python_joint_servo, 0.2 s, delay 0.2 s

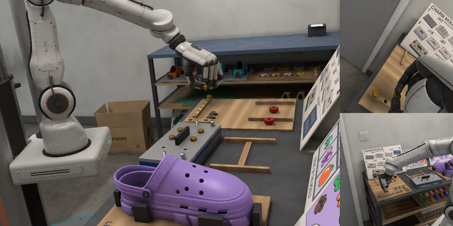R joints -19 -3 121 -49 44 53, 575 110 862, 1 1 -100, 94 -34 0, 0, tips 25 50 153, 26 81 156, 10 61 94, -14 58 84, -30 58 76. Torso joints 333. Base. Camera 481 -1199 1224, -3 95 -31, 99 0 -11
arm.servo_j([-0.335, -0.054, 2.109, -0.855, 0.760, 0.929])
arm.gripper.move(0.000)
arm.move_thumb(0.025, 0.050, 0.153)
arm.move_index(0.026, 0.081, 0.156)
arm.move_middle(0.010, 0.061, 0.094)
arm.move_ring(-0.014, 0.058, 0.084)
arm.move_little(-0.030, 0.058, 0.076)
torso.move(0.333)
base.move(0.000, 0.000, 0.000)

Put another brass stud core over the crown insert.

arm.servo_j([-0.135, -0.175, 2.167, -0.672, 0.713, 0.623])
arm.move_thumb(0.027, 0.065, 0.146)
arm.move_index(0.029, 0.066, 0.147)
arm.move_middle(0.010, 0.062, 0.091)
arm.move_ring(-0.014, 0.059, 0.081)
arm.move_little(-0.030, 0.059, 0.073)
